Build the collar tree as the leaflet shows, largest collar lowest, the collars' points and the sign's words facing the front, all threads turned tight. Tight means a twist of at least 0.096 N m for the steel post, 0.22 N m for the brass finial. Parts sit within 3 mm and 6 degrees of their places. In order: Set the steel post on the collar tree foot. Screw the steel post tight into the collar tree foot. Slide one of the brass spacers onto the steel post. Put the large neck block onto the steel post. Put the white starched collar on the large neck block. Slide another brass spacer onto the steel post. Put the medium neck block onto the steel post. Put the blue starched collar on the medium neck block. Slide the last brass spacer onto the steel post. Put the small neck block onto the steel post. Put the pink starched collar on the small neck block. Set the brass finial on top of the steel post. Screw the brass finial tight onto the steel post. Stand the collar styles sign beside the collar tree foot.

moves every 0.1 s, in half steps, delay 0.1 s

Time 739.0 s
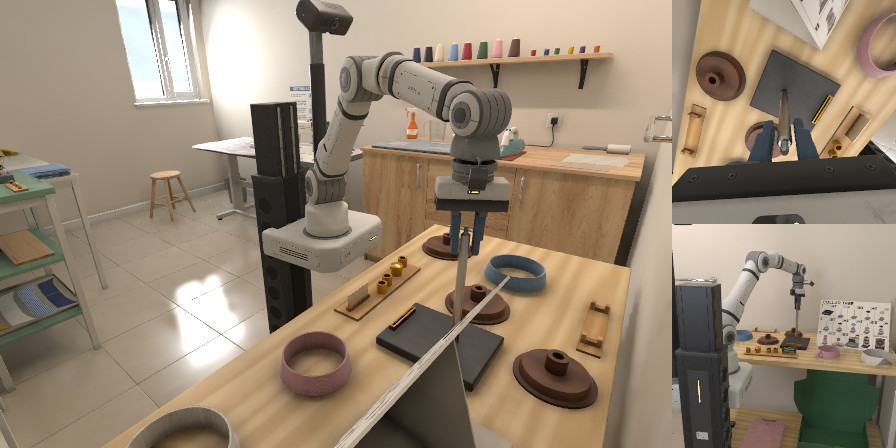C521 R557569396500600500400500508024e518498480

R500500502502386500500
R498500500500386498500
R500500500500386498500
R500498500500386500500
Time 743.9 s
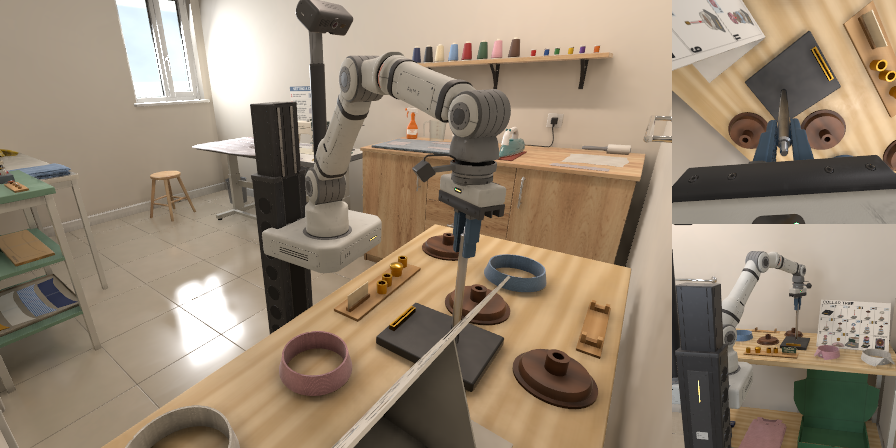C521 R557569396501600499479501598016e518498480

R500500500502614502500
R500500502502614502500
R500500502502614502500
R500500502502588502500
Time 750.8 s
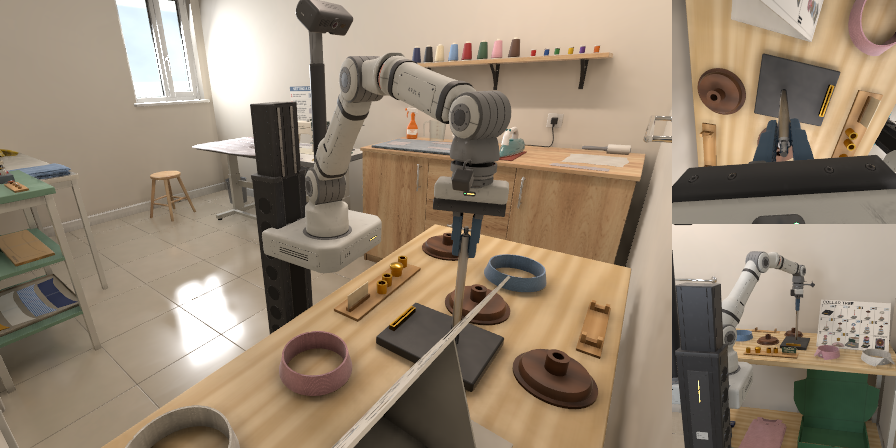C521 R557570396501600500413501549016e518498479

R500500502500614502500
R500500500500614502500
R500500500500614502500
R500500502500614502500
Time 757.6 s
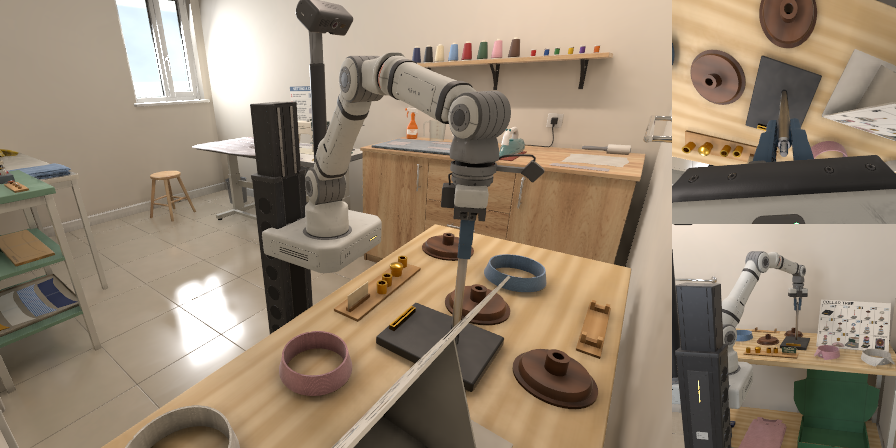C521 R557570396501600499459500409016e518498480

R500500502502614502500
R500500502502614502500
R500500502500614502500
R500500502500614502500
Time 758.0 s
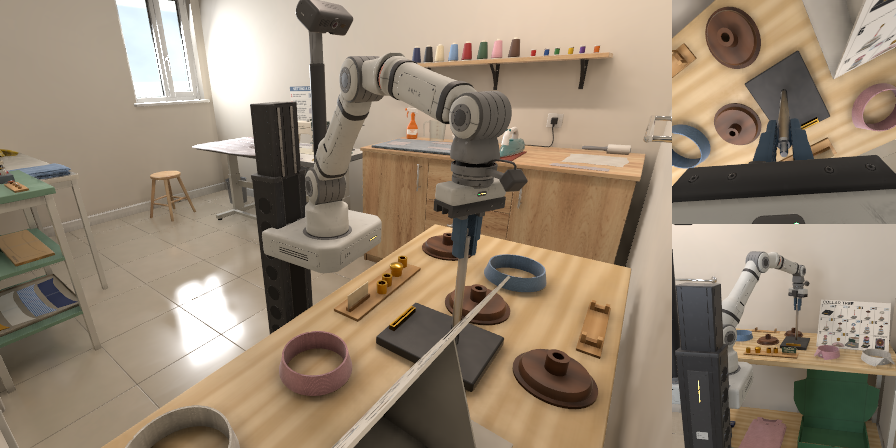C521 R557570396500600500405500469016e518498479

R500500502500614502500
R500500502500614502500
R500500502500612502500
R502500502500612502500
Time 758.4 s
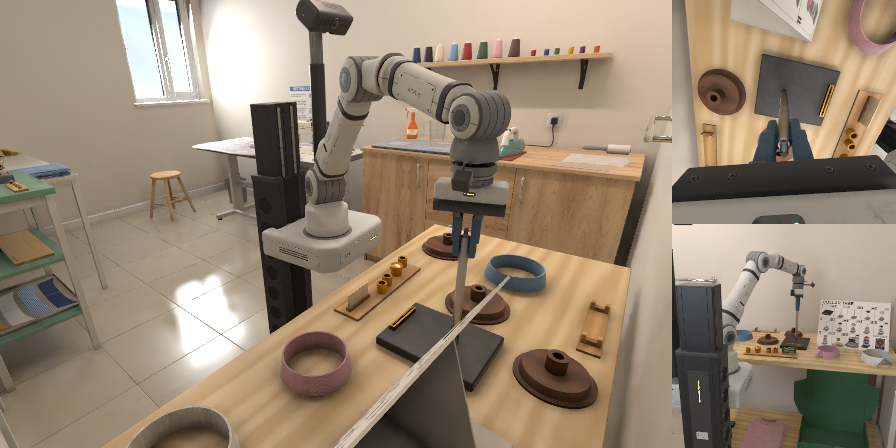C521 R557570396501600500413501550016e518498479

R502500502500614502500
R502500502500614502500
R502500502500614502500
R502500502500614502500
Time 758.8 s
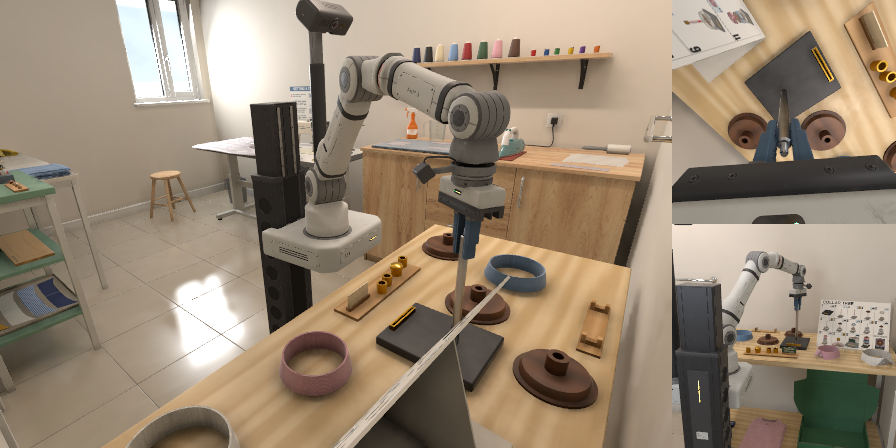C521 R557570396501600500478501598016e518498480

R502500500500614502500
R502500500500612502500
R502500500500612502500
R502500500500588502500
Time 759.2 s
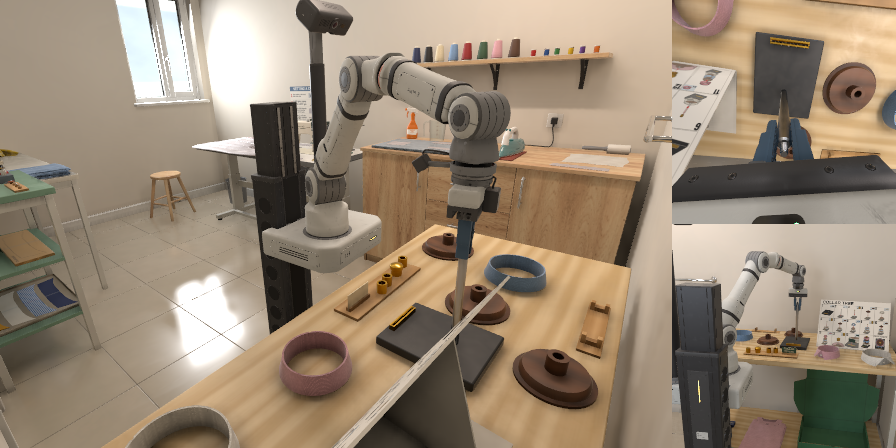C521 R557570396501600499557500582016e518498480

R502500500502546502500
hold
hold
R502500500500498500500
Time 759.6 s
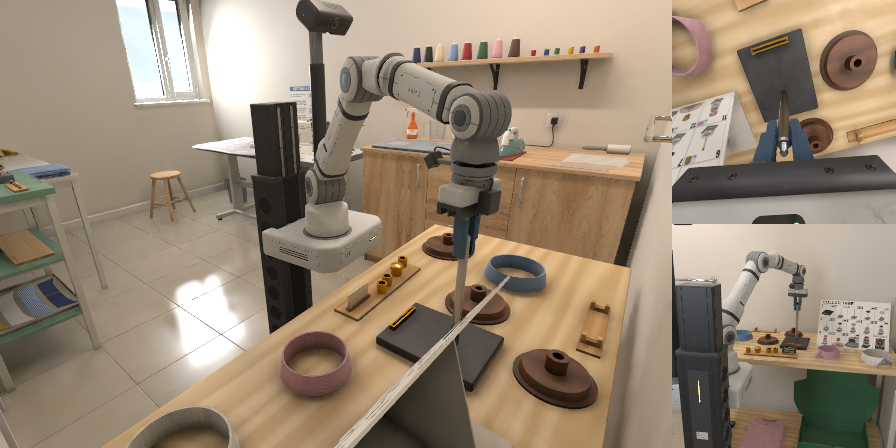C521 R557570396500600500580500561016e519498479

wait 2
R502500500500498500510
R502500500500498500508
hold
R498500500
R498500500500476500500
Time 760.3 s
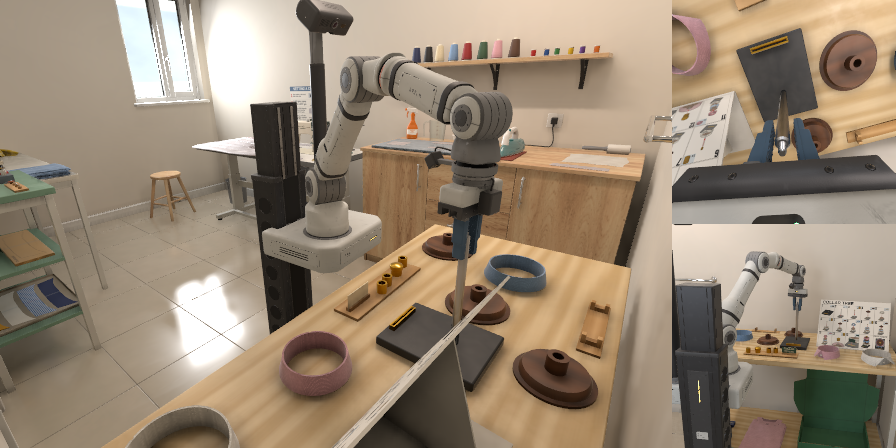C521 R557570396500600500579500561024e519498479

R500500500500432500500
R500500500500400500500
R500500500500390500500
R500498500502388498500
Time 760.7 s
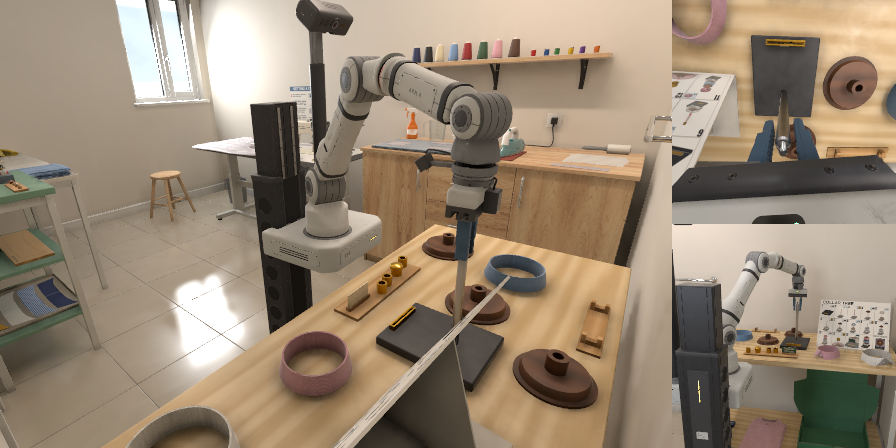C521 R557570396500600500547500588024e519498480

R500498500502388498500
R498500500500388500500
R500500500500388500500
R500500502500388500500
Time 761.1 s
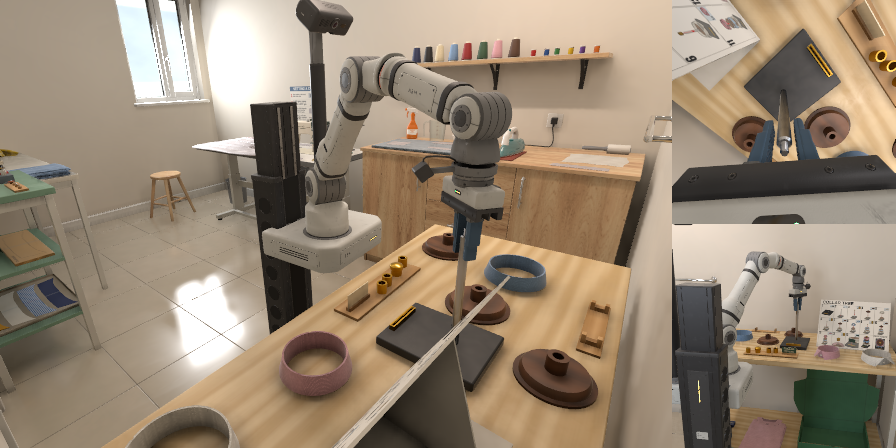C521 R557570396500600500468500595024e519498479

R500500500502388498500
R500498500502388498500
R500500500500390500500
R500500500500390500500
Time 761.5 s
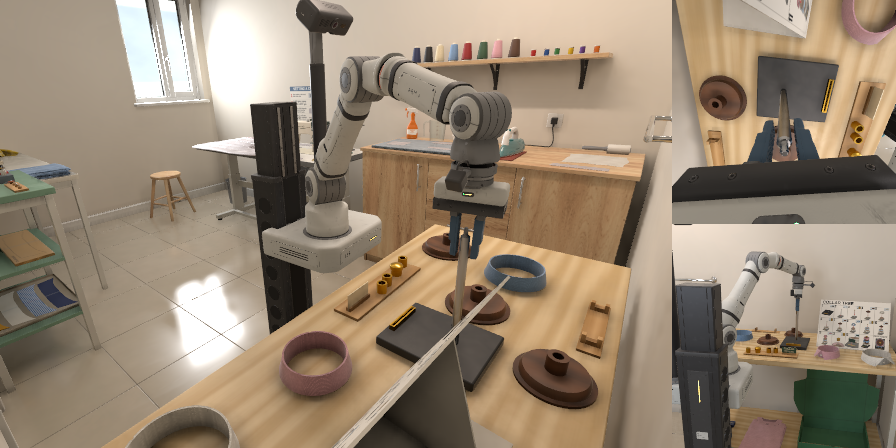C521 R557570396500600500409500541024e519498479

R500498502500388500500
R500500500502388498500
R500500500502388500500
R500500500500388500500
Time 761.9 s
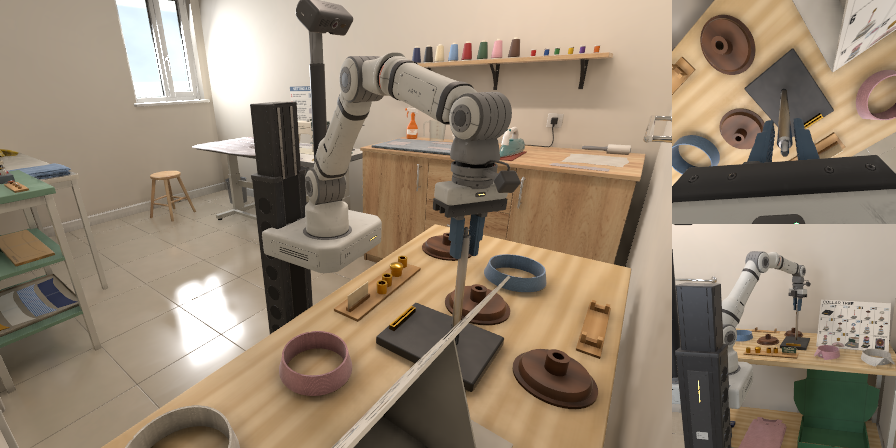C521 R557570397500600500408500462024e519498479

R500500500500388498500
R498498500500412498500
R498500500500456500500
hold
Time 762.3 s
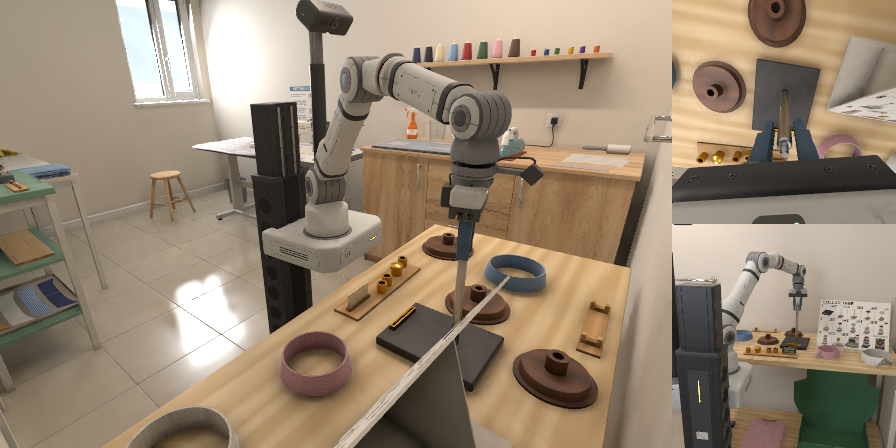C521 R557570396501600500460500409024e518498479

hold
R500498500500500500476
hold
hold
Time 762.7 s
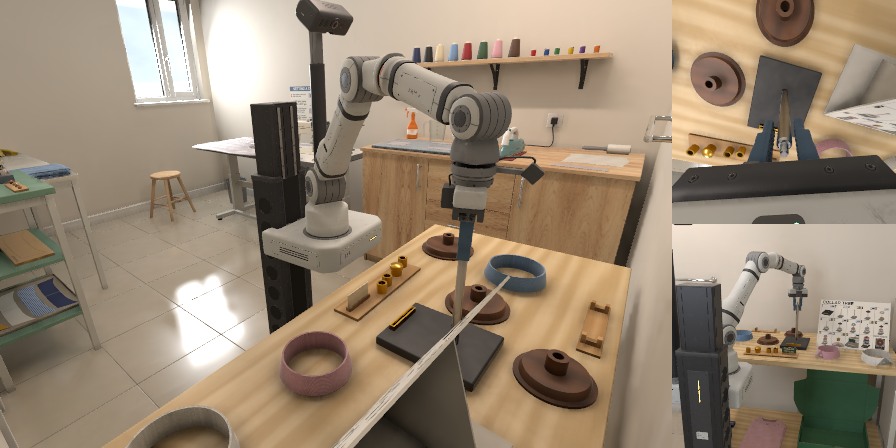C521 R557570396500600500465500407024e519498479

R500500500
hold
hold
R500500502500524500500
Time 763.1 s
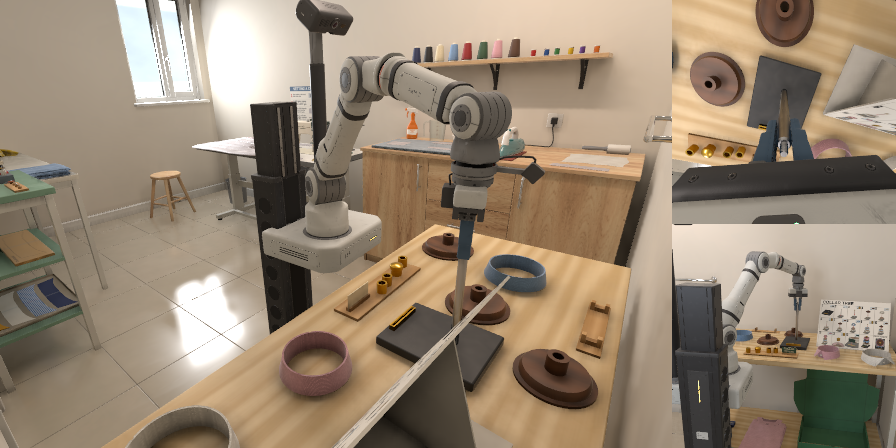C521 R557570396500600500465500406016e519498479

R500500502500566500500
R500500500500596500500
R500500500500606500500
R500500502500606500500
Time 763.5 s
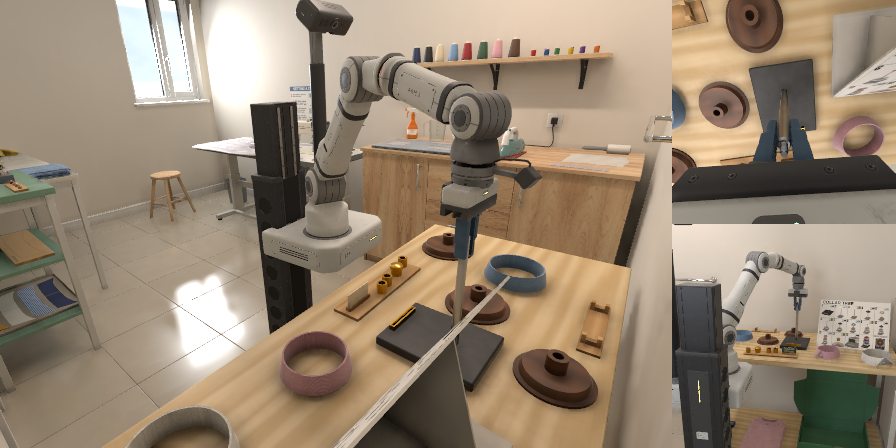C521 R557570396500600500424500435016e518498479

R500500502500606500500
R500500500500608502500
R500500502500608502500
R500500502500606502500
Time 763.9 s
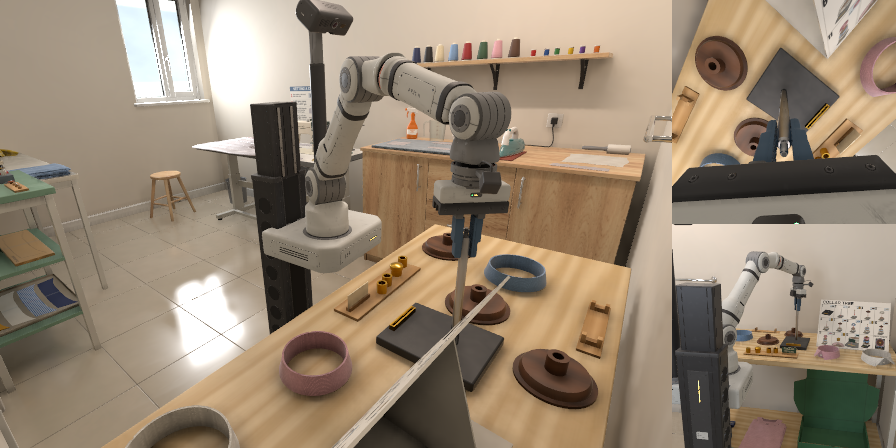C521 R557570396501600500400501508016e518498479

R500500502500606502500
R500500502500606502500
R500500500500606502500
R500500502500606502500
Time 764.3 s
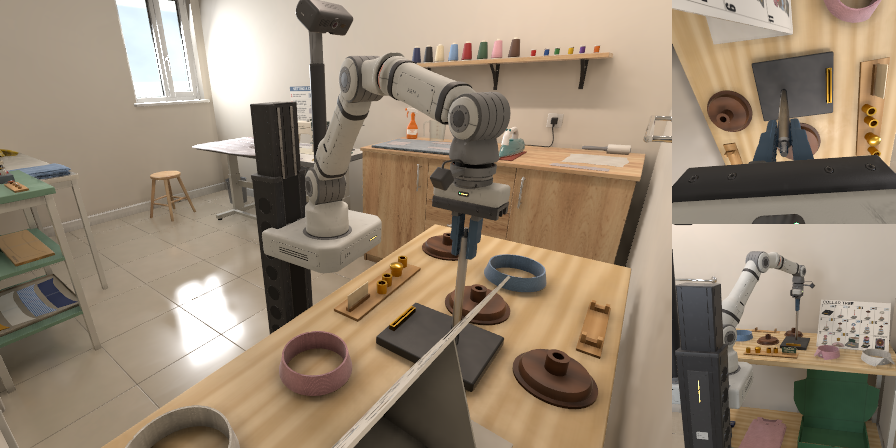C521 R557570396501600500435501576016e518498480

R500500502500608502500
R500500500500608502500
R500500500502606502500
R500500502502592502500
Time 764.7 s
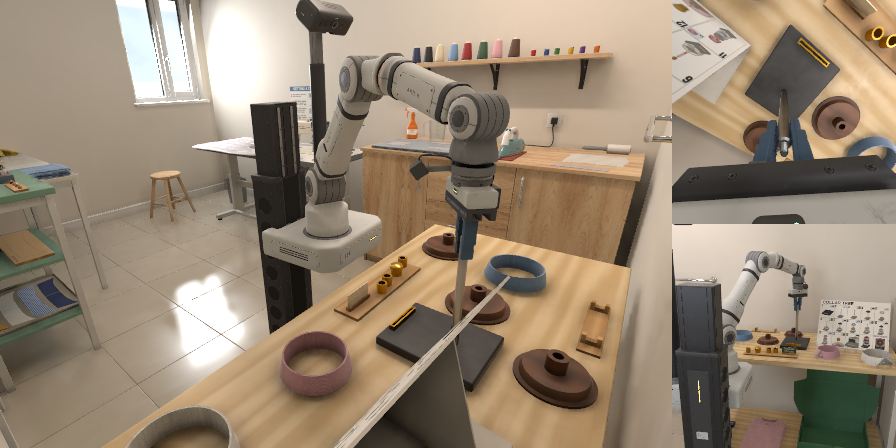C521 R557570396501600499508501600016e518498480

R500500502502566502500
R500500500502546502500
R502500500502540502500
R502500502500532500500
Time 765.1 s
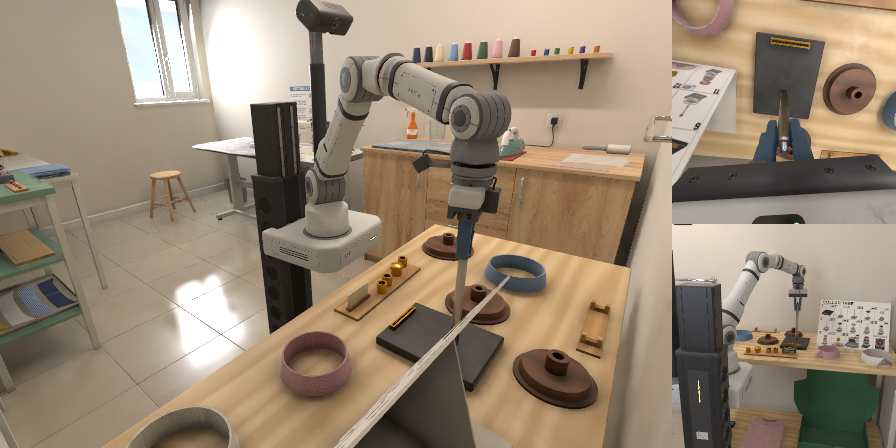C521 R557570396500600500551500586016e518498479

R500500502
hold
hold
R500500502500502500512
hold
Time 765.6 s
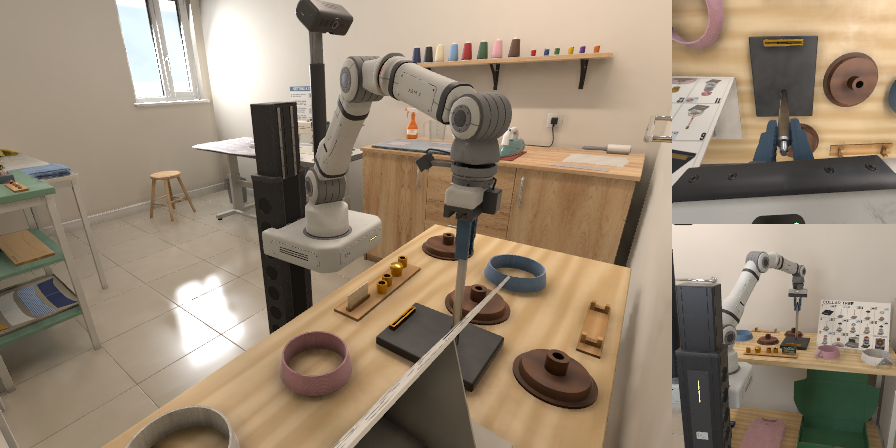C521 R557570396500600500560500580016e519498480

hold
R500500500
R500488500
R500468500
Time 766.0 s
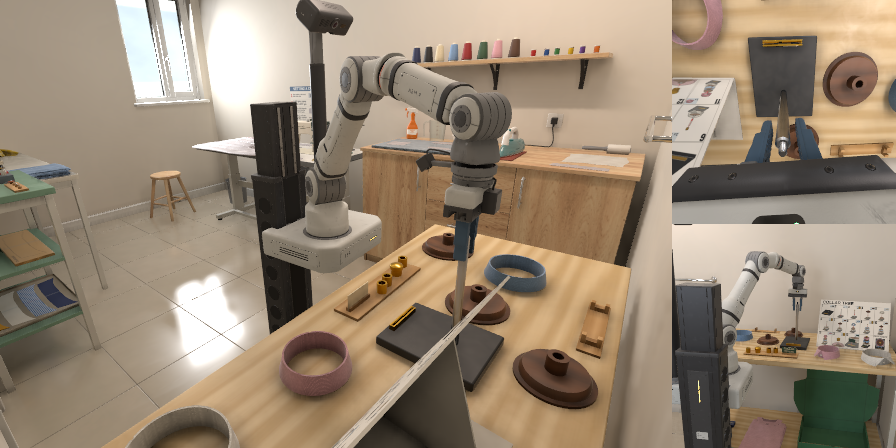C521 R557571397500600500561500580028e519498480

R498444500
R496430502
R489438511
R480462522502500504500
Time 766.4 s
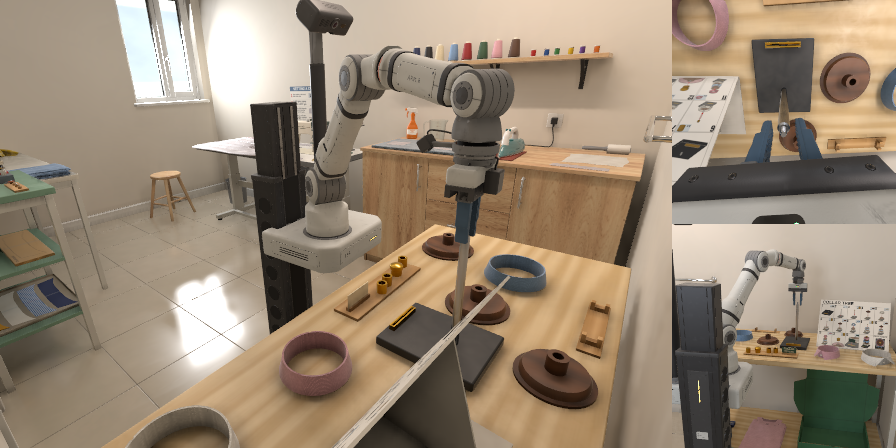C521 R556560397500600499561500580028e518497481

R466486541503500508510
R451502563505498513500
R445516585504496519500
R448530599506492523500
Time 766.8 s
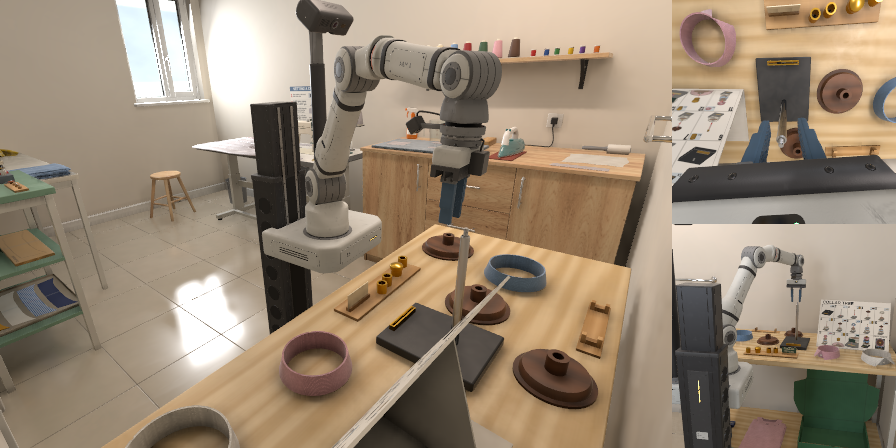C521 R550556405495600501560502580038e514491488

R461544605505484527500
R471552606505478529500
R481558605505472531500
R492564600505468531500
